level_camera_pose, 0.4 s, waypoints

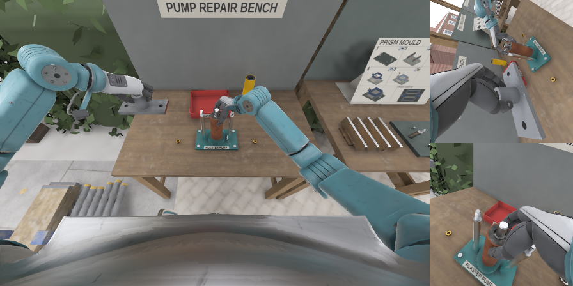R 11 472 425, -41 91 -8, -16 1 99, 50, tips 15 14 124, 22 79 125, 4 79 125. L -261 341 392, -17 87 47, -94 0 -34, 33, tips 16 -23 124, 22 -71 125, 5 -71 125. Base. Head 0 58. Camera 651, 0 85 53, 100 0 0
R503618356459591492484501599050t500500500i500500500m500500500 L435585348483587547406500466033t500500500i500500500m500500500 B500500500 E500500

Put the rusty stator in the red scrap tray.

R503606356458591493484500599035t504529494i499479496m501489498 L435585348483587547406500466019t500481495i500511497m500508498
